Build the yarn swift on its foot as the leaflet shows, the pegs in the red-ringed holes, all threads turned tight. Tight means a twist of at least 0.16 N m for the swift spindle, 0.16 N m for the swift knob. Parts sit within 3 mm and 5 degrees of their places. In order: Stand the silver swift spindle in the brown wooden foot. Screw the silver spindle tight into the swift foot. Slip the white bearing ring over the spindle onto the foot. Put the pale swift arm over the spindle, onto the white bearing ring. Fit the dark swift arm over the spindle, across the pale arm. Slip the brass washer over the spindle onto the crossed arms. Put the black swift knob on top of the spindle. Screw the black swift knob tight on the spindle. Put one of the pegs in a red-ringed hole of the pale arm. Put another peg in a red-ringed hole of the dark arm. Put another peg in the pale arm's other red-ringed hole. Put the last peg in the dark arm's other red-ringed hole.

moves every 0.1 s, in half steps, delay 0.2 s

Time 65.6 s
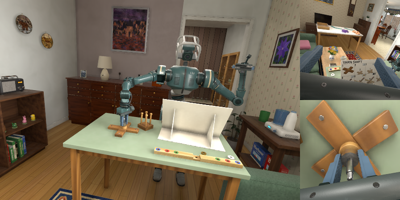C514 R463609497500600500429500429033e459544571 L666493524445507417416500555110e703563577

R500500500501614499500
R500500500501614499500
R500500500501616499500
R501500501501616499500
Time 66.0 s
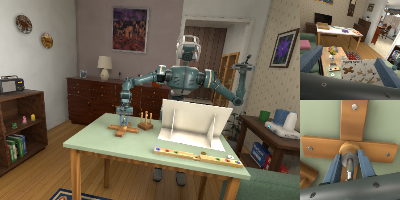C514 R463609497499600500400499503033e459545571 L666493524445507417416500555110e703563577

R501500501500616497500
R501500501500614497500
R500500500499614499500
R500500500500616500500e500500500
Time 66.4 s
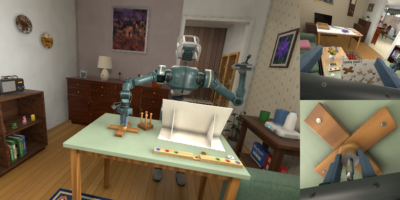C514 R463609497499600500435499576033e459547571 L666493524445507417416500555110e703563577

R500500500500616500500
R500500500500614500500
R500500500500590500500
R500500500500560500500
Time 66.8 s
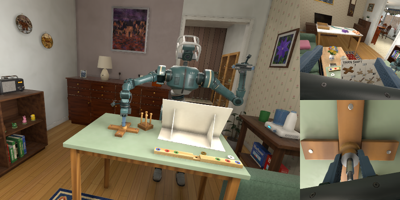C514 R463609497500600501511500599033e460547571 L666493524445507417416500555110e703563577

R500500500500544500500
R500500500500538500500
R500500500500538500500
R500500500500540500500
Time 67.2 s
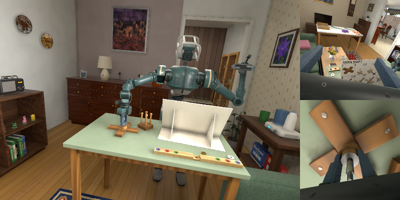C514 R463609497500600500553500585033e460548572 L666493524445507417416500555110e703563577

R500500500500562500500
R500500500500588500500
R500500500500572500500
R500500500500534500500
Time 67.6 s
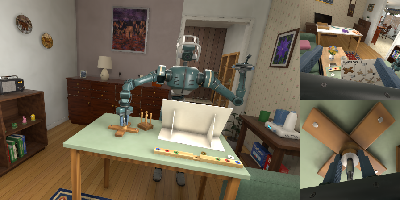C514 R463609497500600500581500559033e460549572 L666493524445507417416500555110e703563577

hold
hold
R500500500500500500511
hold
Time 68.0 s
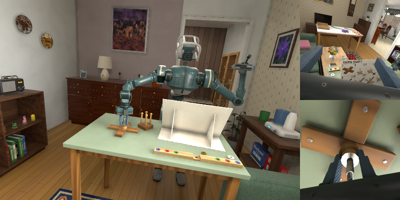C514 R463609497500600500593500538033e460549572 L666493524445507417416500555110e703563577

hold
hold
R500500500500496500500
R500500500500462500500
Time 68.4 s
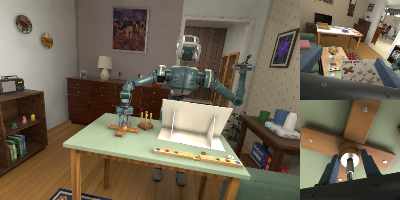C514 R463609497500600500593500538044e460549572 L666493524445507417416500555110e703563577

R500500500500420500500
R500500500500394500500
R500500500500386500500
R500500500499384499500
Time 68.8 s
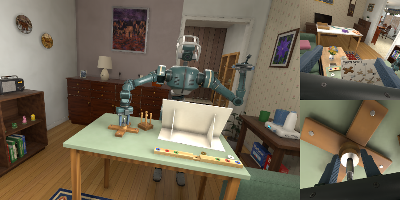C514 R463609497500600500579500561044e460549572 L666493524445507417416500555110e703563577

R500500500499384499500
R500500500500386500500
R500500500499386501500
R500500500500384500500
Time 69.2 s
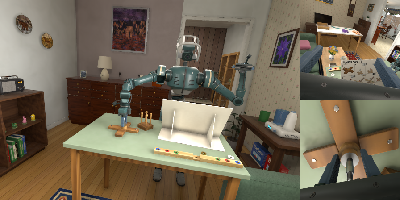C514 R463610497500600500499500600044e459547571 L666493524445507417416500555110e703563577

R500500500500384500500
R501500499499386499500
R500500500499386499500
R500500500499384501500
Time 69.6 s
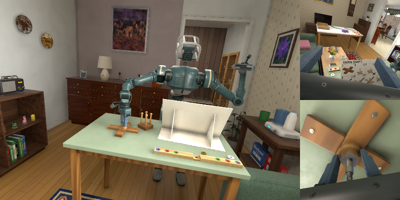C514 R463610497500600501426500567044e459546571 L666493524445507417416500555110e703563577

R500500500499384501500
R500500500500384500500
R500500500500386500500
R500500500500386500500
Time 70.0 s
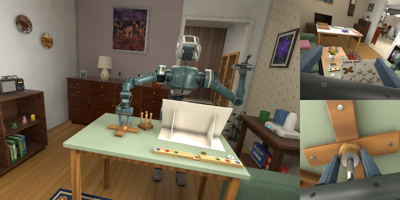C514 R463610497500600500400500491044e459545571 L666493524445507417416500555110e703563577

R500500500500386500500
R500500500500384500500
R500500500499384499500
R500500500499384499500
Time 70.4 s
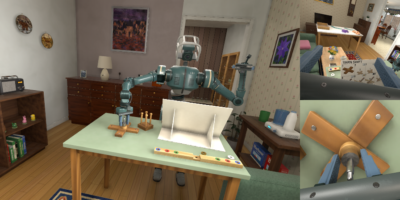C514 R463610497500600500438500421044e459544571 L666493524445507417416500555110e703563577

R500500500500386500500
R500500500500386500500
R500498500500386500500
R499500501500384500500
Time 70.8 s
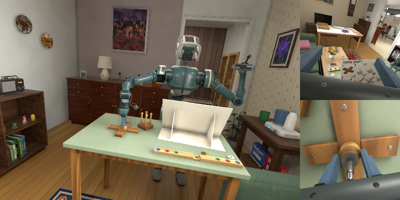C514 R463610497500600500516500401044e459543571 L666493524445507417416500555110e703563577

R500500500500384500500
R500500500500386500500
R500500500499388499500
R500500500500422500500
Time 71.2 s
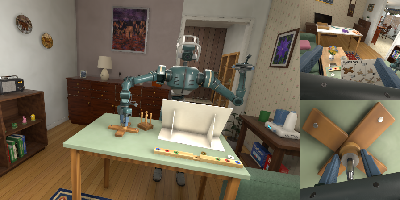C514 R463609497500600501583500444044e458542571 L666493524445507417416500555110e703563577

R500500500499466501500
hold
R500500500500500500500
hold
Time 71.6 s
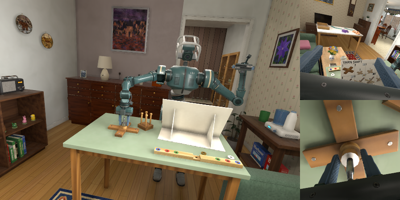C514 R463609497500600500599500487044e458542571 L666493524445507417416500555110e703563577

R500500500500500500460
R500500500500500500460
R500500500500500500460
R500500500500500500466
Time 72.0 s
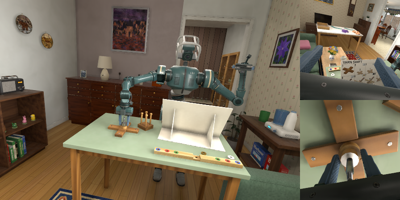C514 R463609497500600500599500487038e458542571 L666493524445507417416500555110e703563577

R500500500500504500500
R500500500500538500500
R500500500500580500500
R500500500500606500500e499494501
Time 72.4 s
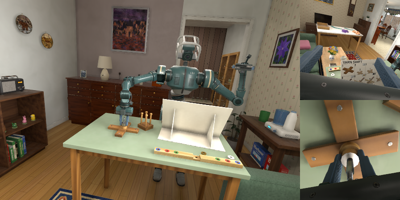C514 R463609497500600500599500486033e458542571 L666493524445507417416500555110e703563577

R500500500500614500500
R500500500501616499500
R500500500501616499500
R500500500500616500500
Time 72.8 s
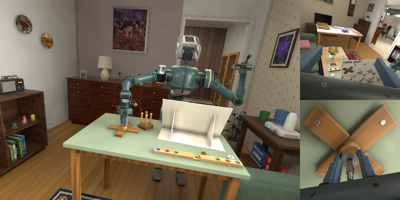C514 R463609497500600500561500421033e458542571 L666493524445507417416500555110e703563577

R500500500500614500500
R500500500500614500500
R500500500500616500500
R500500500500616500500
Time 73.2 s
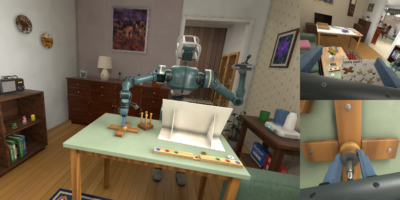C514 R463610497500600500484500401033e458543571 L666493524445507417416500555110e703563577

R500500500501616499500
R500500500501614499500
R500500500501614499500
R500500500501616499500
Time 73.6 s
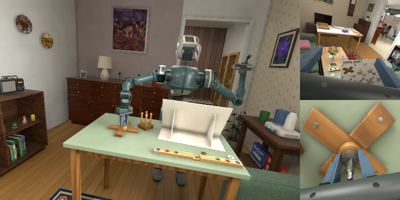C514 R463610497500600500416500445033e459544571 L666493524445507417416500555110e703563577

R500500500501616499500
R501500501501616499500
R501500501501616499500
R501500501501616499500
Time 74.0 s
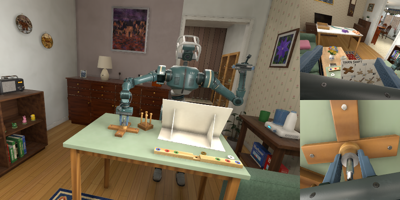C514 R463610497500600500403500524033e459545571 L666493524445507417416500555110e703563577

R501500501501612499500
R501500501500590500500
R501500501500562500500
R501500501500544500500
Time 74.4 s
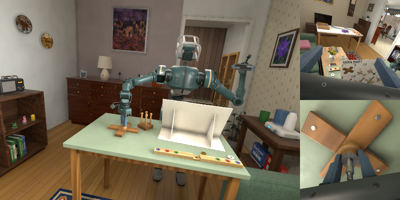C514 R463610497500600500450500586033e459546571 L666493524445507417416500555110e703563577

R501500501500538500500
R500500500500538500500
R500500500500540500500
R501500501500562500500
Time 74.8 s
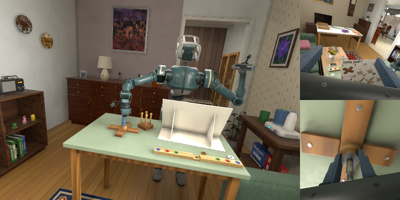C514 R463610497500600500480500598033e459547571 L666493524445507417416500555110e703563577

R501500501500590500500
R501500501501608499500
R500500500501614499500
R500500500500616500500
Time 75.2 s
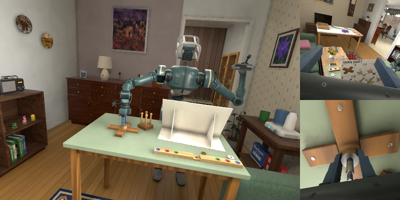C514 R463610497500600500531500595033e460548572 L666493524445507417416500555110e703563577

R500500500500614500500
R500500500501578499500
R500500500500534500500
hold
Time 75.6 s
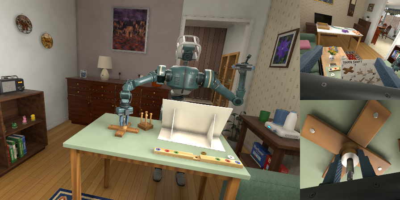C514 R463610497500600500590500544033e460550572 L666493524445507417416500555110e703563577

hold
R500500500500500500511
hold
hold
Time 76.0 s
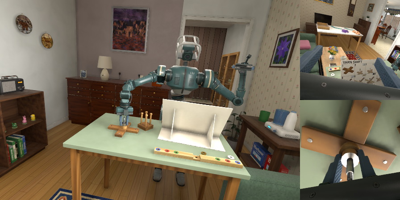C514 R463610497500600500593500538033e460550572 L666493524445507417416500555110e703563577

hold
R500500500500498500500
R500500500500464500500
R500500500500420500500
R500500500500392500500
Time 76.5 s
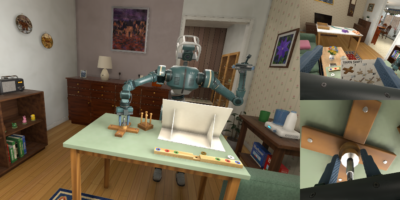C514 R463610497500600500592500540044e460549572 L666493524445507417416500555110e703563577

R500500500499386499500
R500500500499384499500
R500500500500384500500
R500500500500384500500
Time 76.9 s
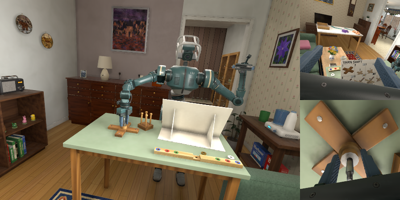C514 R463610497500600500539500592044e460548572 L666493524445507417416500555110e703563577

R500500500500386500500
R500500500499386501500
R500500500499384501500
R500500500499384499500
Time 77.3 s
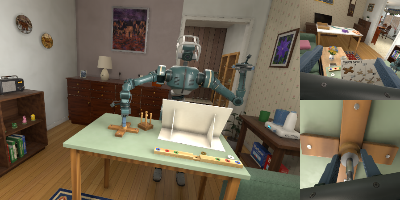C514 R463610497500600501469500595044e460547571 L666493524445507417416500555110e703563577

R500500500499386499500
R500500500500386500500
R500498500500384500500
R500500500500384500500
